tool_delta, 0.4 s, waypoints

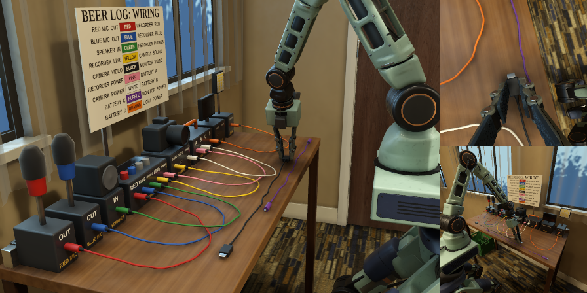R 198 446 1327, 12 94 33, 94 0 -34, 20. Base. Camera 480, -1 30 95, 100 3 0

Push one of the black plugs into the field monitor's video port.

R537424462519499450480
